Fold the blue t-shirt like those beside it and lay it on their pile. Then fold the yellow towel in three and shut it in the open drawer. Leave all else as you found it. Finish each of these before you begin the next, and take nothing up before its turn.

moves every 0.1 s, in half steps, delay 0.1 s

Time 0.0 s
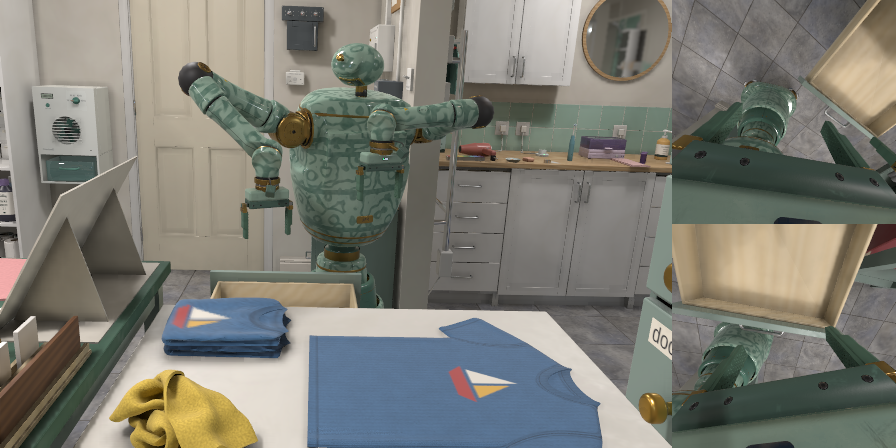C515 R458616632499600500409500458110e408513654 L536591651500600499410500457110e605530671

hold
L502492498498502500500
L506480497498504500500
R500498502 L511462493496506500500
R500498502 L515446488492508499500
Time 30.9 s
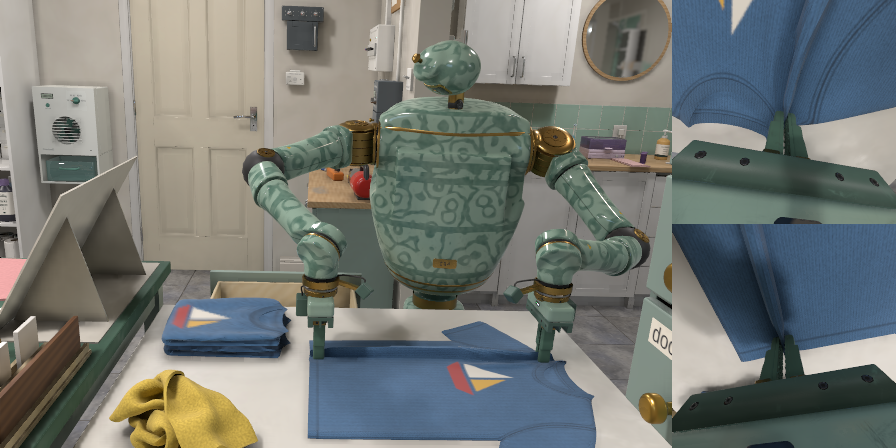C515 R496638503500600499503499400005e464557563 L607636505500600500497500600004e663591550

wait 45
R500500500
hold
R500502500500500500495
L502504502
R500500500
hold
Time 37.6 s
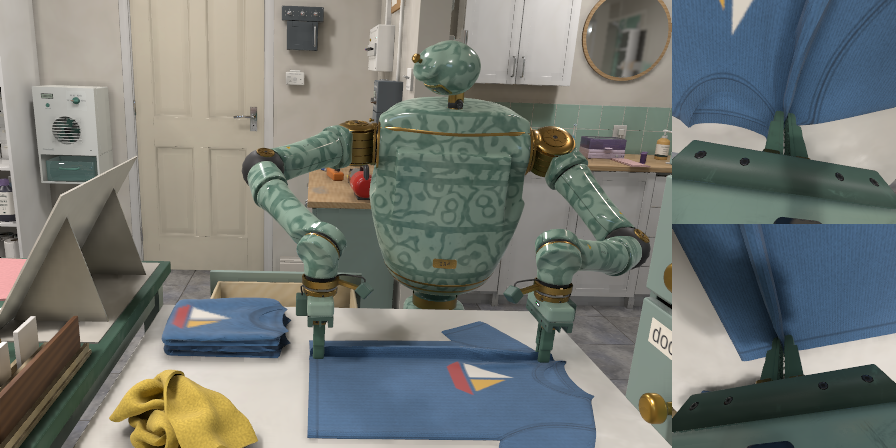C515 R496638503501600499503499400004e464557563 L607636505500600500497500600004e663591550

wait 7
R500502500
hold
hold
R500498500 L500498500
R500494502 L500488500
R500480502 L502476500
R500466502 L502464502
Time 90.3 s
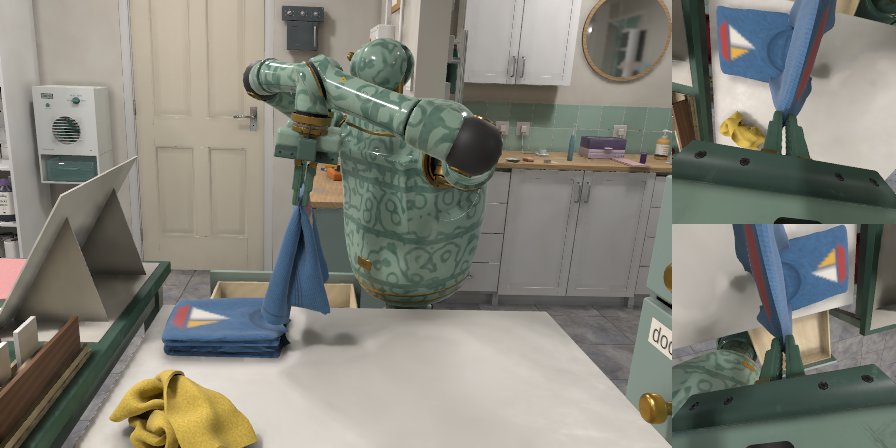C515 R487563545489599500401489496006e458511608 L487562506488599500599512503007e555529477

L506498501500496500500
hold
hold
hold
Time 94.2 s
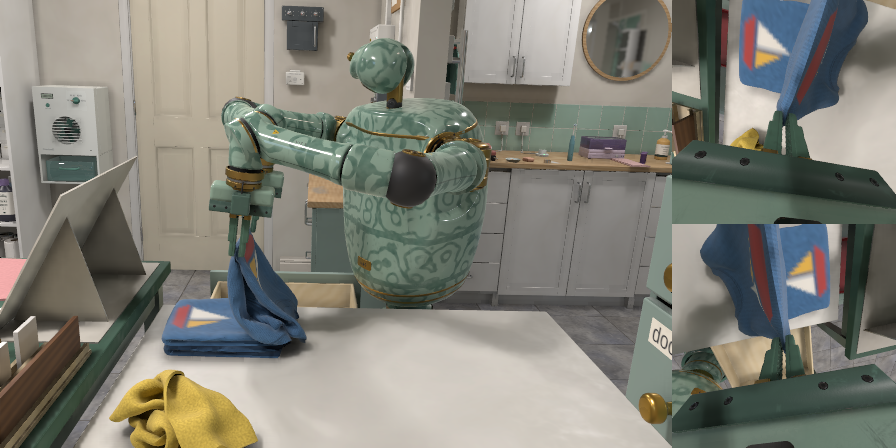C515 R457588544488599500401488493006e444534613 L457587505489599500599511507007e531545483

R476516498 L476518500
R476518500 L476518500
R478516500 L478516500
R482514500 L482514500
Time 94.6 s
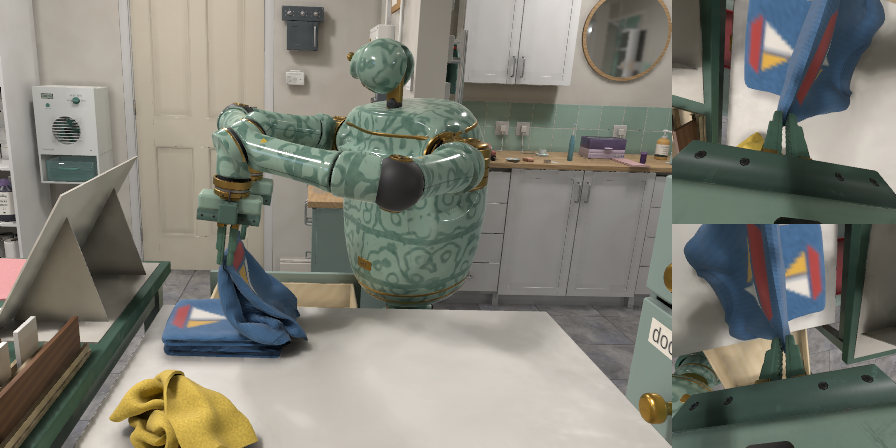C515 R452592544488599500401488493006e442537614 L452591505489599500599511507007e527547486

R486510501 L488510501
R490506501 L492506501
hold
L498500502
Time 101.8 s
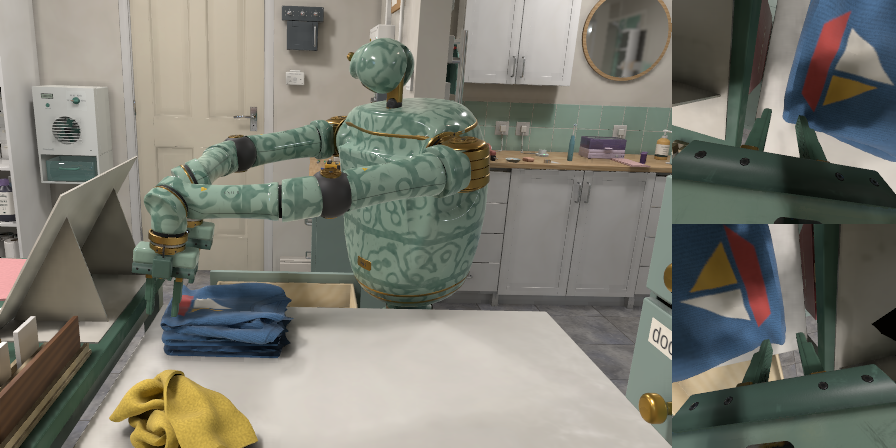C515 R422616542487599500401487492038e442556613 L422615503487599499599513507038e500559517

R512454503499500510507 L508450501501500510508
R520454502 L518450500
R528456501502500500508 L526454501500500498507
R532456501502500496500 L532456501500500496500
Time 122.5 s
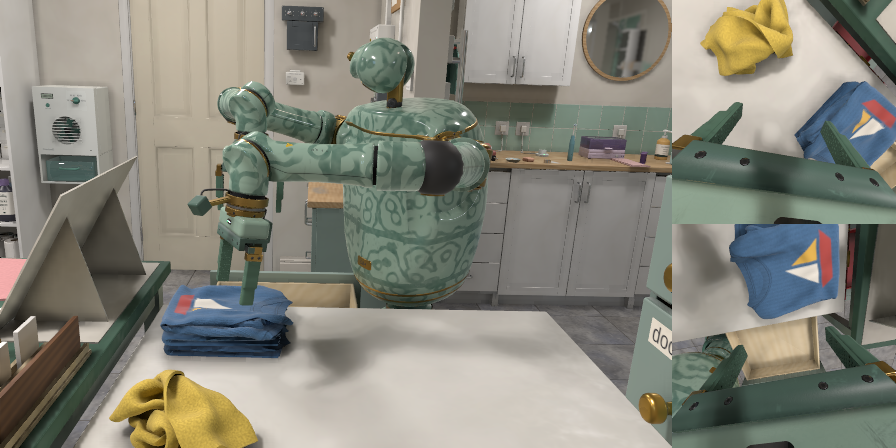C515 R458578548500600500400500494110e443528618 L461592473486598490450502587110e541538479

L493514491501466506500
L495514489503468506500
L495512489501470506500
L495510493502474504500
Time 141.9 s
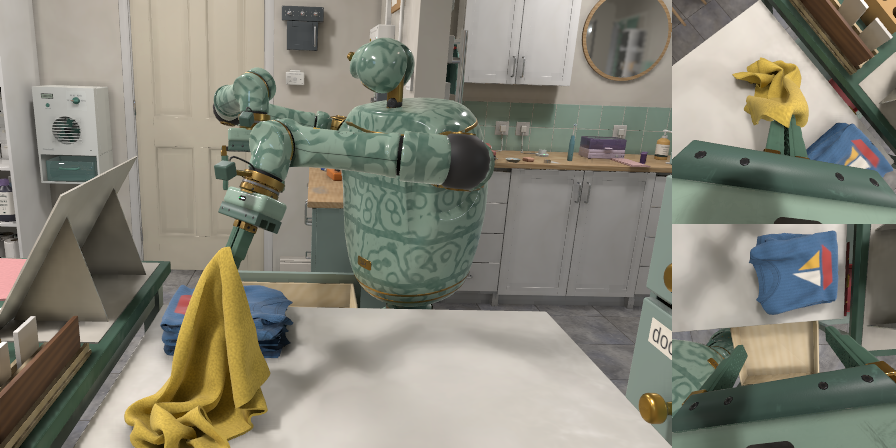C515 R459569560504597477401501485110e434530639 L461578464467588467437505577003e551535476

R501490514494498497500 L529444509498508498500
R503490512492498499500 L529442507498506500500
R503490514492496499500 L527440509496506500500
R503490514494496499500 L525440511496506500500
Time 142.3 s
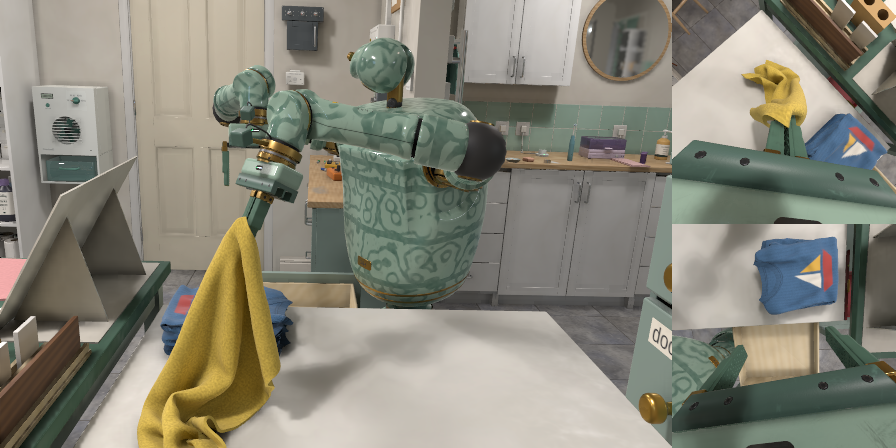C515 R459567563506596472402501483110e433531643 L468566465465588468440506580003e557531476

R503490514494496499500 L523440510496506498500
R503490514492498499500 L523440508498506498500
R503490514492498497500 L521440510498506500500e515468508
R501488514494496497500 L521440510496506500500e515470508
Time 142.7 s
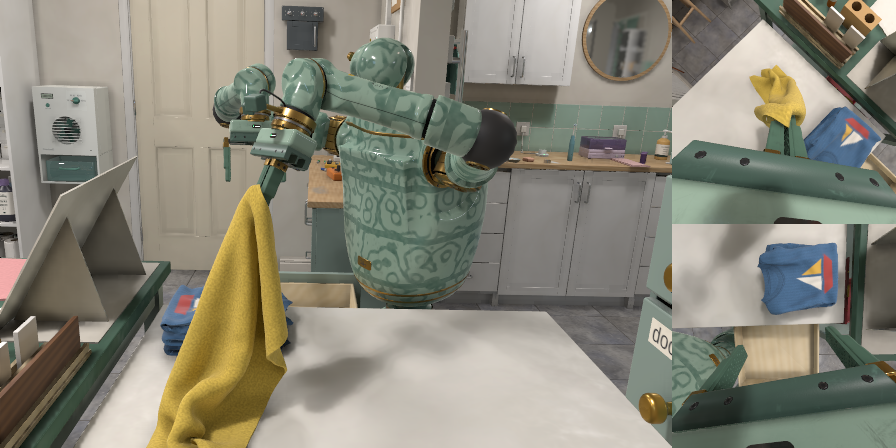C515 R459565566507594467402500481110e432533648 L472554467464587467444508583003e560526477

R503490514494496499500 L519438510496508500500
R503490514492496499500 L519438510496508500500
R503490514492496497500 L519438510496506500500
R501490514494498497500 L519438512496506500500
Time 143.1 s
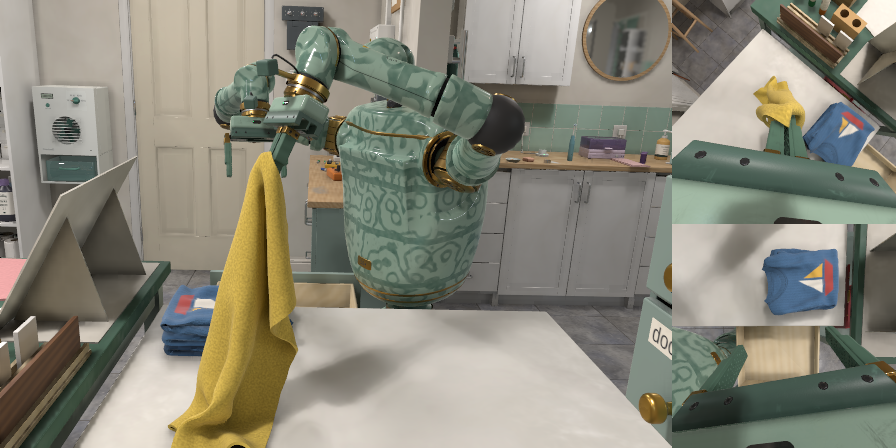C515 R459563569509592463403500478110e431534653 L477541470463587467449511585003e563521478

R503488514494498499500 L517438512498506498500
R503488514492496499500 L517438510498506498500
R503490514492496499500 L517438510496506500500
R501490514494498499500 L519440510496506500500
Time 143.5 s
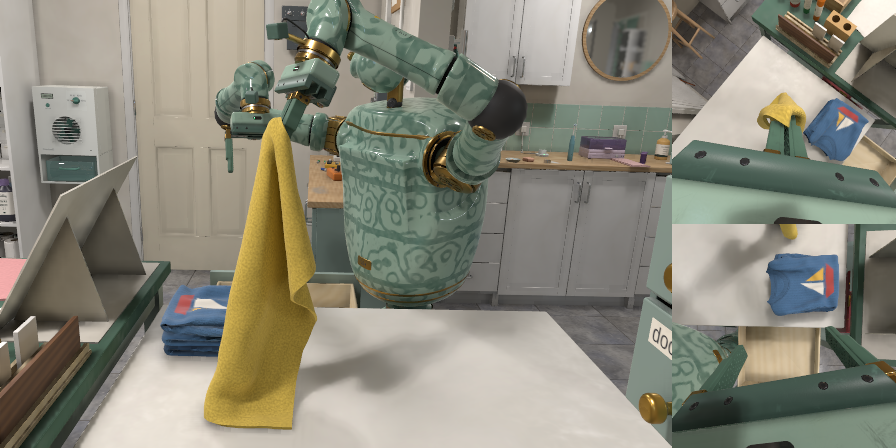C515 R459561572511590458403500476110e431536657 L480529472462586467453513587003e564515480

R503492512494498499500 L517444510496506500500
R503492512494496497500 L515450508498506500500
R501494510 L512464505498504500500
R501494506498498500500 L508474505
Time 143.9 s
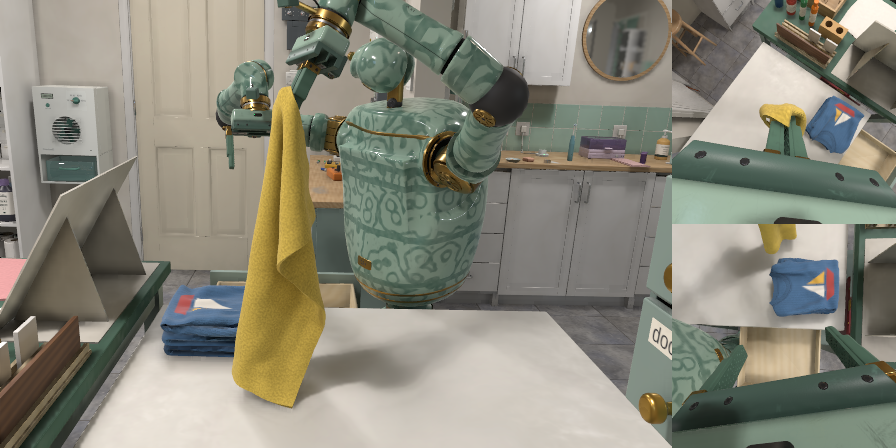C515 R459559574513588455404500474110e431537662 L483518474461586467457514589003e565510483

R502496502498500500500 L504486502
hold
hold
hold
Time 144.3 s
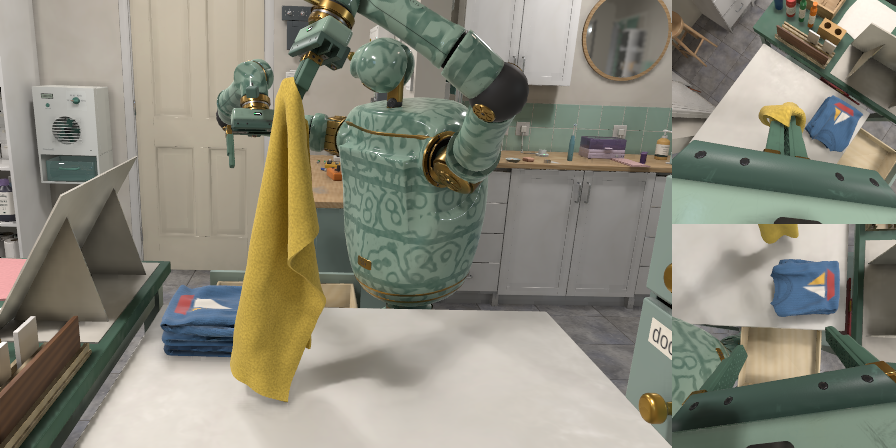C515 R459558575513588454404500473110e431537663 L484515474461586466457515589003e565509484

hold
hold
hold
hold
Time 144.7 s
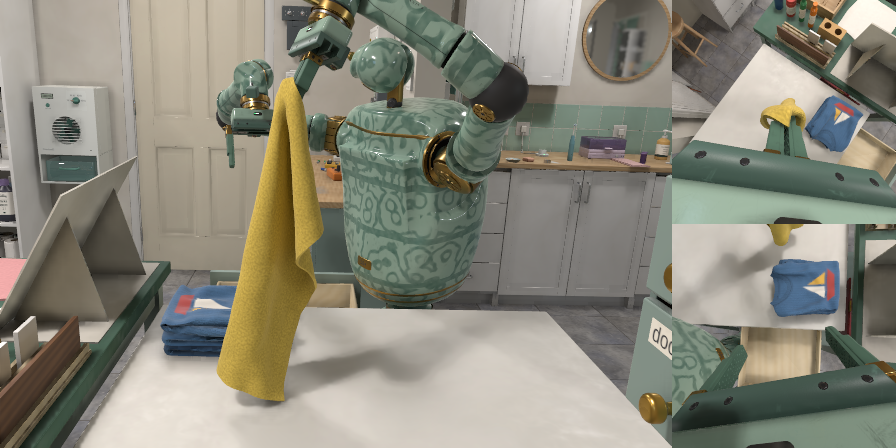C515 R459558575513588454404500474110e431537663 L484516474461586466457515589003e565509484

hold
hold
hold
hold
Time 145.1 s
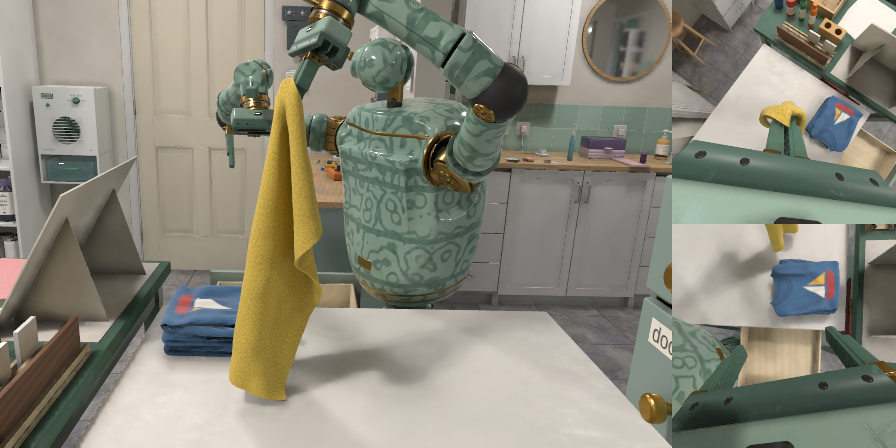C515 R459558575513588454404500474110e431537663 L484516474461586466457515589003e565509484

hold
hold
L502498502
hold
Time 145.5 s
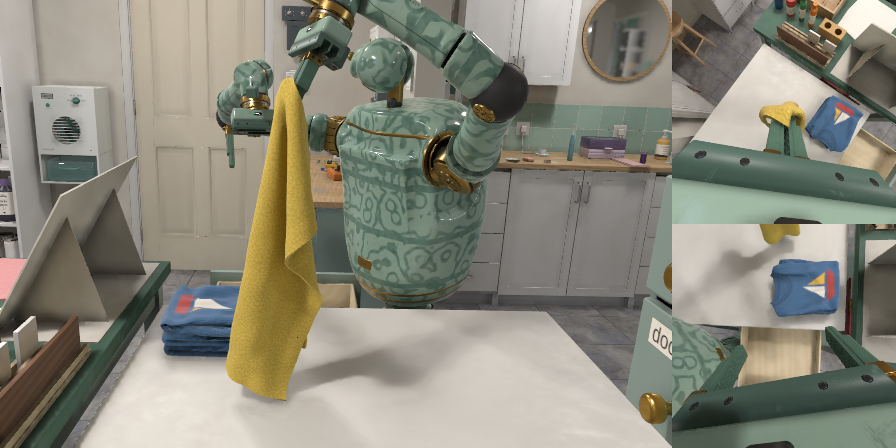C515 R459558575513588454404500473110e431537663 L484516474461586466457515589003e565509484

hold
hold
hold
hold
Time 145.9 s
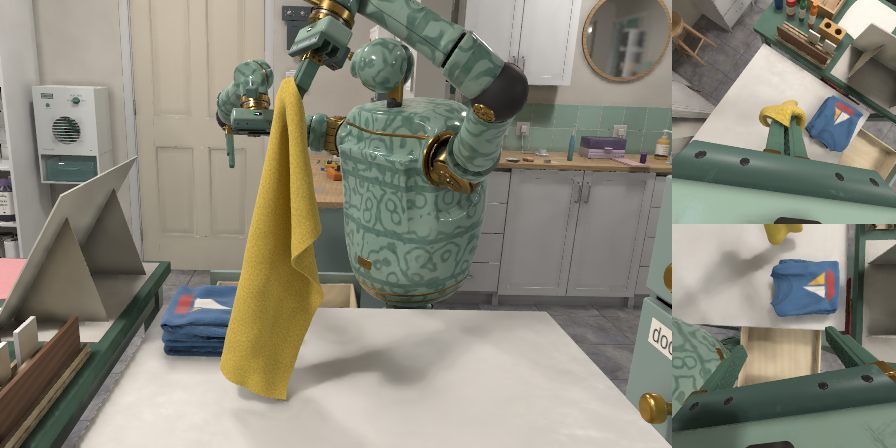C515 R459558575513588454404500473110e431537663 L484515474461586466457515589003e565509484

hold
hold
hold
hold
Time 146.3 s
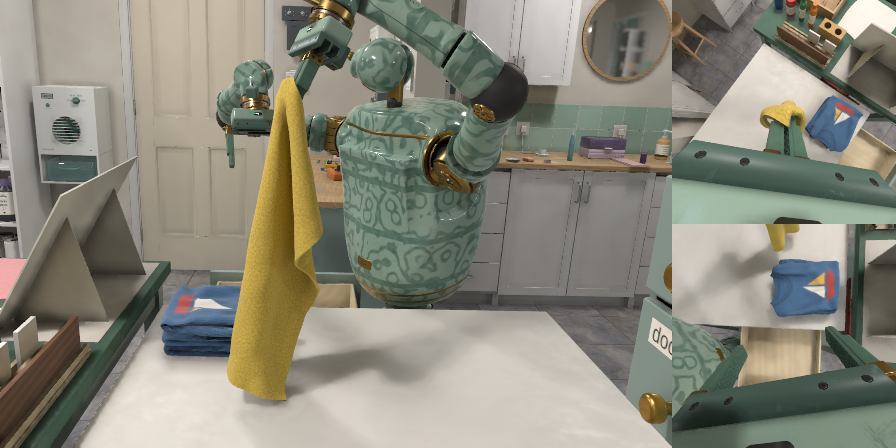C515 R459558575513588454404500473110e431537663 L484515474461586466457515589003e565509484

hold
hold
hold
hold
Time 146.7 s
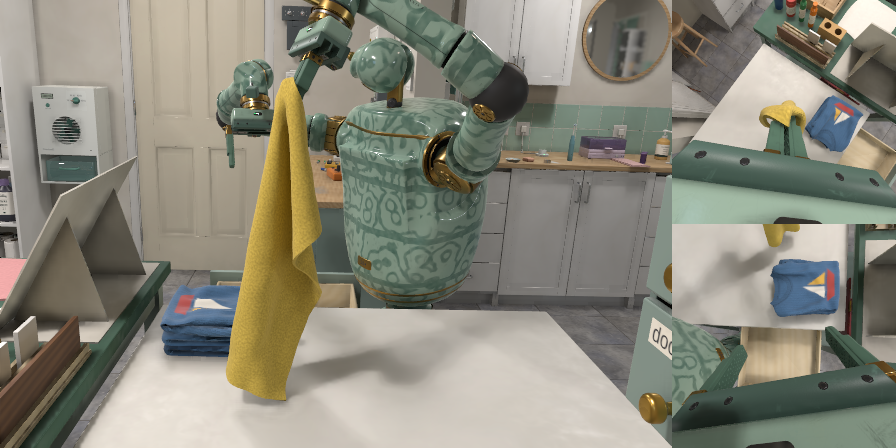C515 R459558575513588454404500473110e431537663 L484515474461586466457515589003e565509484

hold
hold
hold
hold
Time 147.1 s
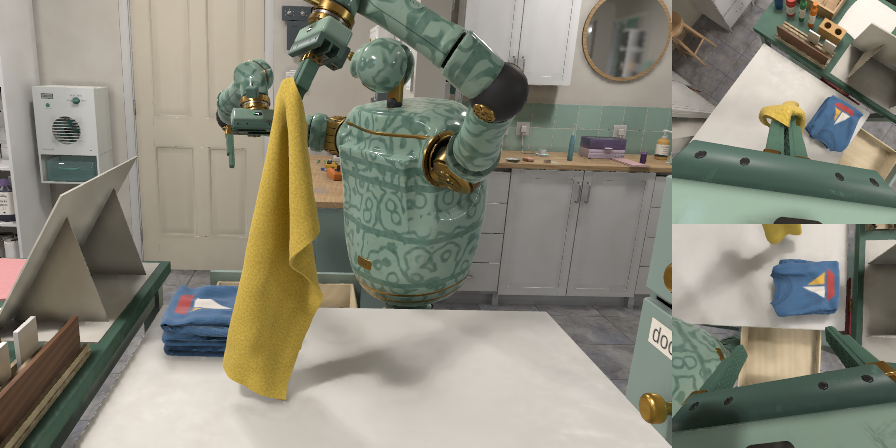C515 R459558575513588454404500474110e431537663 L484515474461586466457515589003e565509484

hold
hold
hold
hold
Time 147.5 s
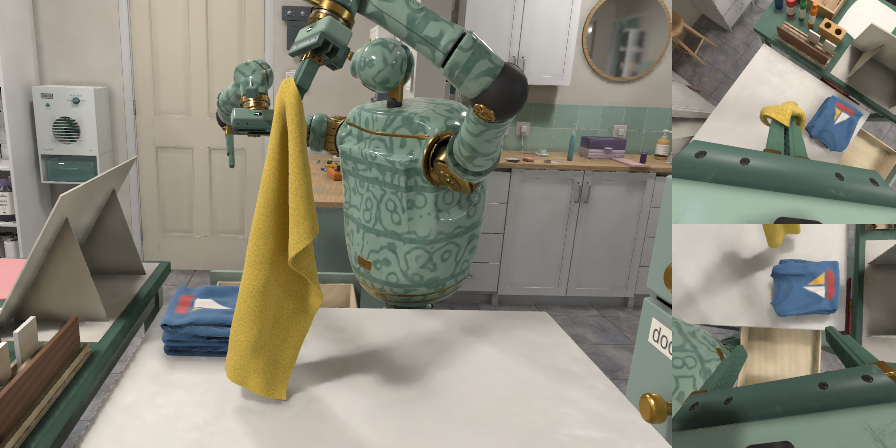C515 R459558575513588454404500473110e431537663 L484515474461586466457515589003e565509484

hold
hold
hold
hold
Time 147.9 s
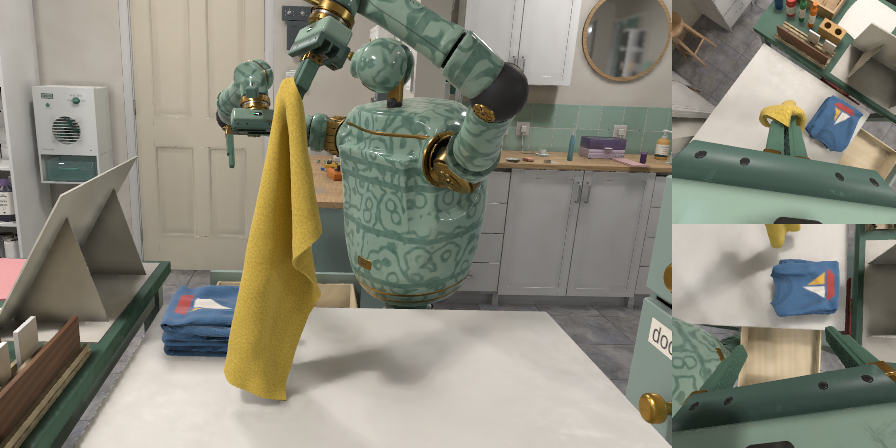C515 R459558575513588454404500473110e431537663 L484515474461586466457515589003e565509484

hold
hold
B500500501
B500500508
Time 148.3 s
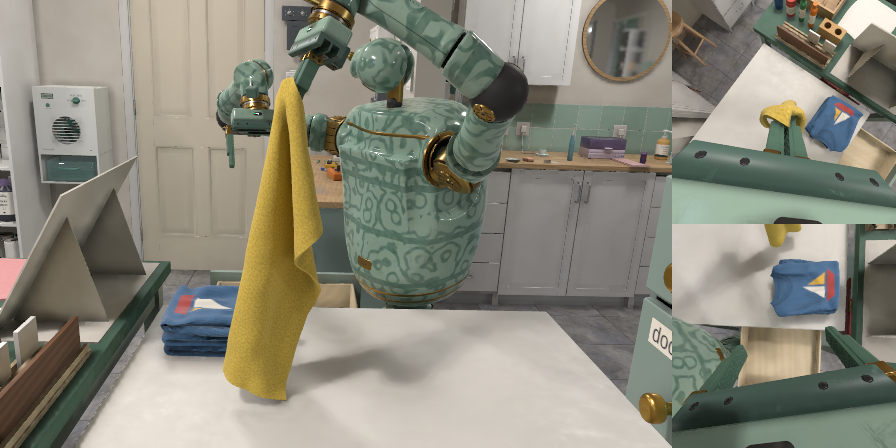C515 R459558575513588454404500473110e431537663 L484515474461586466457515589003e565509484

B499499520
B499498533
B498498544
B498498555
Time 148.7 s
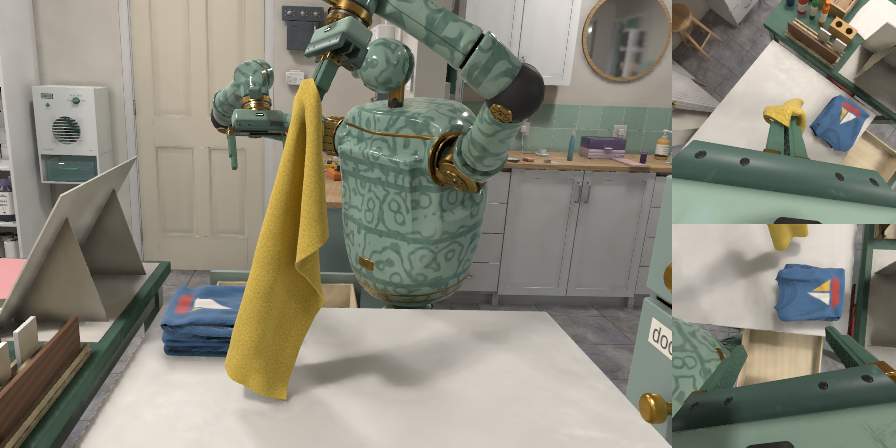C515 R462558569516588455406500467110e429537657 L494515470463586464451515586003e572509485

B497498564
B497497571
B497497576
B497497579
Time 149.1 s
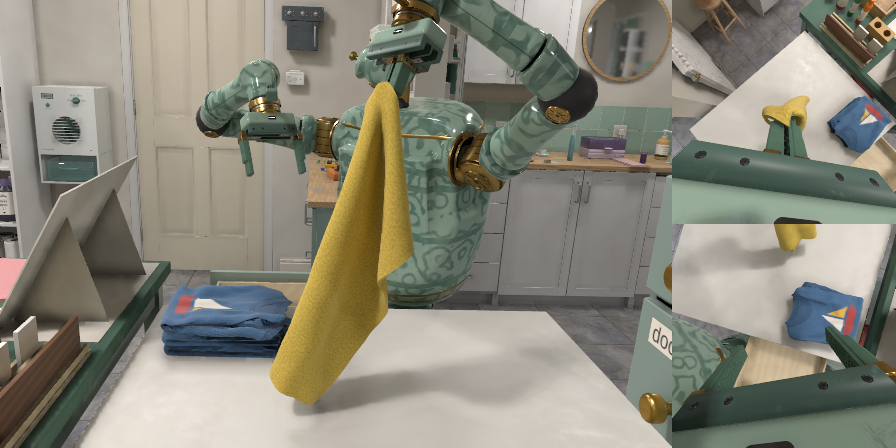C515 R475558551526588459415500447110e423537627 L527515461472586457433515573003e602509494

B497497580
B497496579
B497497575
B497497569
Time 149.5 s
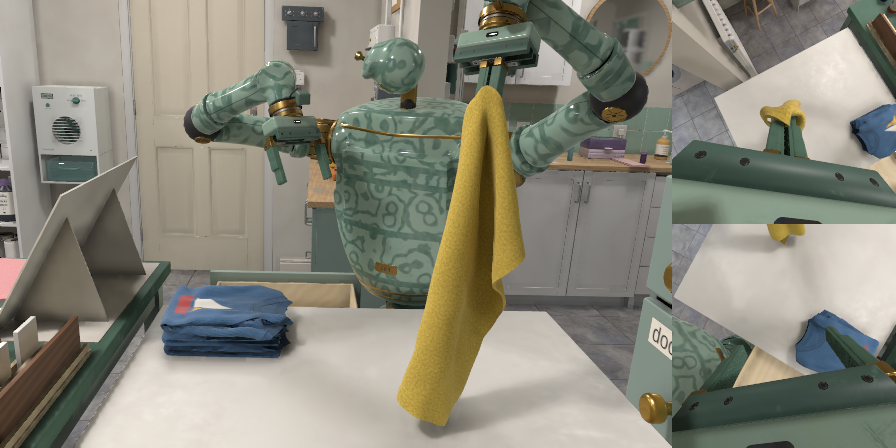C515 R490558537533588465428500431110e423537605 L559516460481586452420515558003e623509505

B498497561
B498498553
B498499542
B499499531
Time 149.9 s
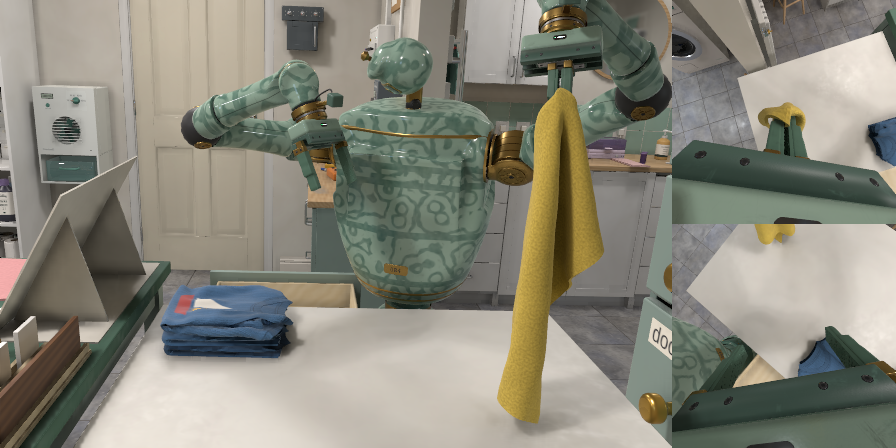C515 R504558528539588472440500420110e427537582 L585516464490586449411515544003e642509520

B500499517
hold
hold
hold
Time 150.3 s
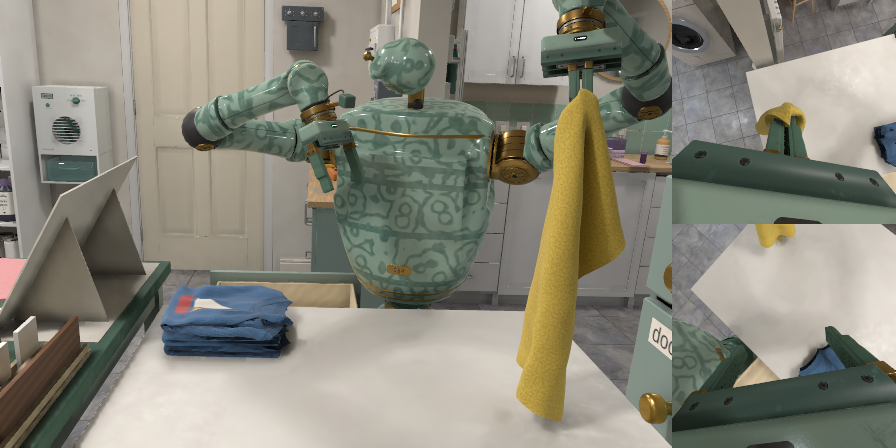C515 R508558526540588473444500417110e429537575 L592516466492586449409515540003e647509526

hold
hold
hold
hold
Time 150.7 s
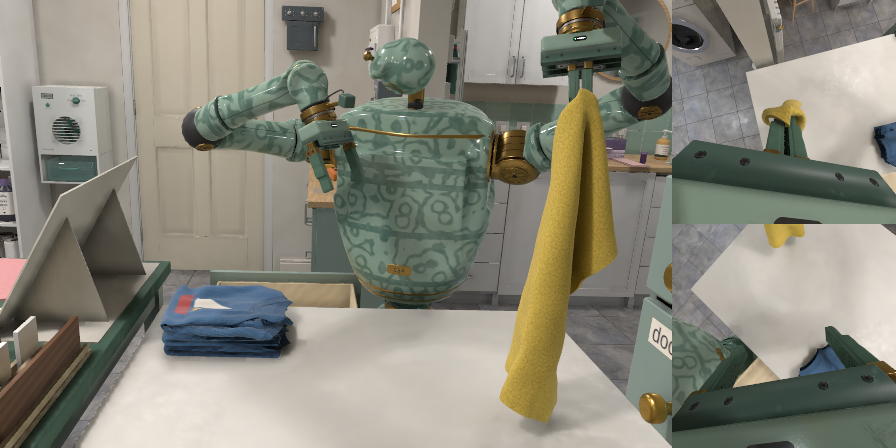C515 R508558526540588473444500417110e429537575 L592516466492586449409515540003e647509526

hold
hold
hold
hold
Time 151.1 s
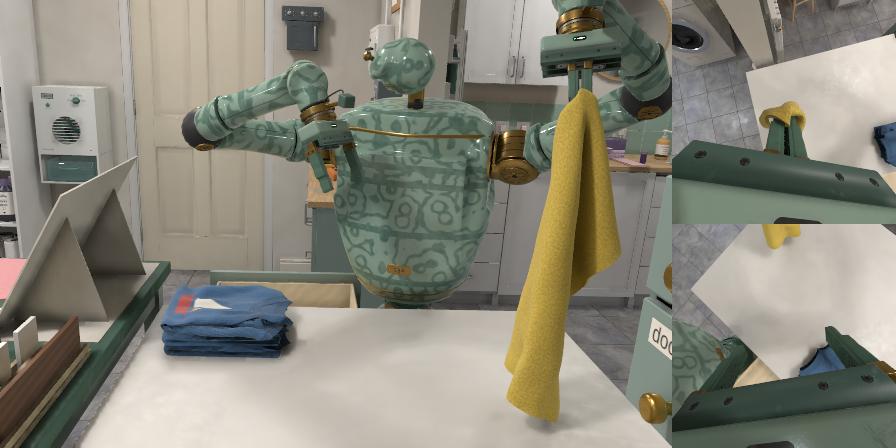C515 R508558526540588473444500417110e429537575 L592515466492586449409515540003e647509526

hold
hold
hold
hold
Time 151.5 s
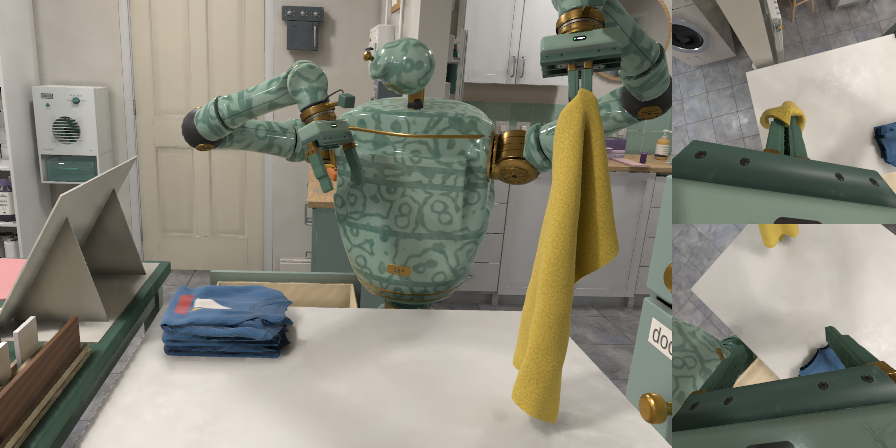C515 R508558526540588473444500417110e429537575 L592515466492586449409515540003e647509526

hold
hold
hold
hold
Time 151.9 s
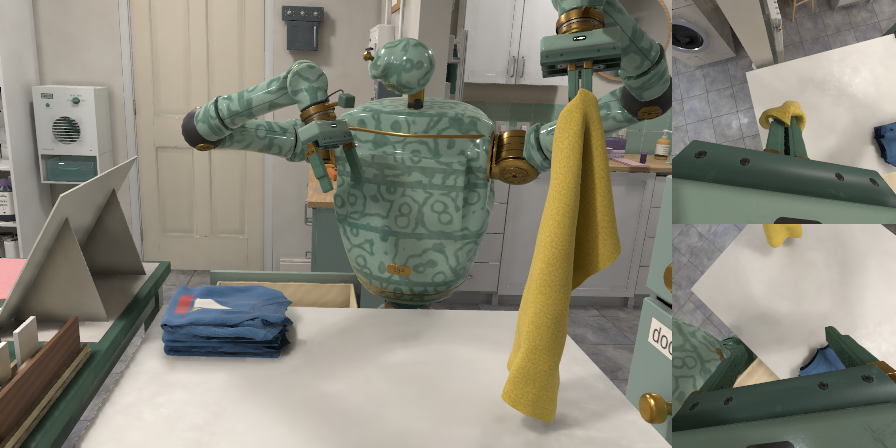C515 R508558526540588473444500417110e429537575 L592515466492586449409515540003e647509526

hold
hold
hold
hold
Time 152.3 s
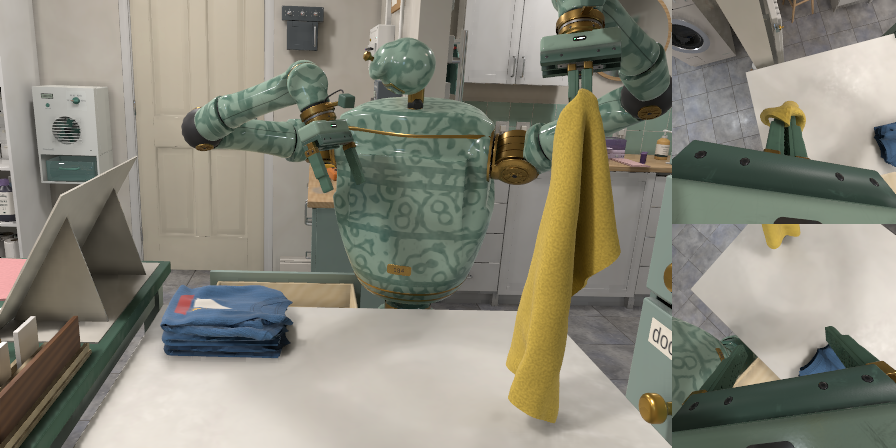C515 R508558526540588473444500417110e429537575 L592515466492586449409515540003e647509526

hold
hold
hold
hold
